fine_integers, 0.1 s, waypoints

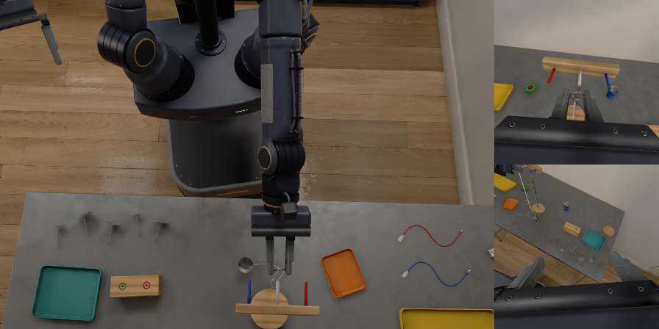R 215 -355 451, 75 12 -65, 35 -91 24, 110. L 639 73 306, 86 -12 -50, -14 -99 0, 23. Camera 703 1 1191, -30 4 -95, 14 99 0
21548,-35546,45051,27158,6526,12885,11000,63933,7347,30586,26551,-1873,15297,2336

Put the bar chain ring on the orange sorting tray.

21559,-35478,45074,27146,6524,12891,11000,62612,8606,29361,26540,-1863,15302,1354
